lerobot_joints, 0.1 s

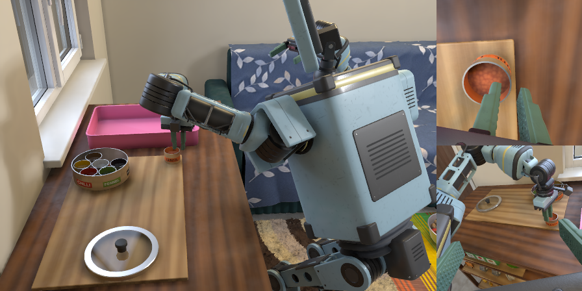R joints 99 36 -23 127 -70 70 5, 365 -61 1196, 1 95 -30, 100 -3 -6, 110. L joints -22 131 44 107 -71 68 -3, 498 304 898, 0 -1 -100, -74 -68 0, 20. Torso joints 354. Base. Camera -640 995 1625, 70 -53 -48, -60 -80 1
{"right_j1.pos": 99.1, "right_j2.pos": 36.0, "right_j3.pos": -23.2, "right_j4.pos": 127.4, "right_j5.pos": -70.0, "right_j6.pos": 70.0, "right_j7.pos": 4.7, "right_grip.pos": 100, "left_j1.pos": -22.0, "left_j2.pos": 131.2, "left_j3.pos": 43.5, "left_j4.pos": 107.1, "left_j5.pos": -70.6, "left_j6.pos": 68.1, "left_j7.pos": -2.7, "left_grip.pos": 18, "t1.pos": 354.4, "forward.pos": 0.0, "left.pos": 0.0, "turn_left.pos": 0.0}

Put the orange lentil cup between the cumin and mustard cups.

{"right_j1.pos": 99.1, "right_j2.pos": 36.0, "right_j3.pos": -23.2, "right_j4.pos": 127.4, "right_j5.pos": -70.0, "right_j6.pos": 70.0, "right_j7.pos": 4.7, "right_grip.pos": 100, "left_j1.pos": -23.3, "left_j2.pos": 131.4, "left_j3.pos": 42.8, "left_j4.pos": 107.1, "left_j5.pos": -71.7, "left_j6.pos": 66.5, "left_j7.pos": -2.4, "left_grip.pos": 18, "t1.pos": 354.3, "forward.pos": 0.0, "left.pos": 0.0, "turn_left.pos": 0.0}
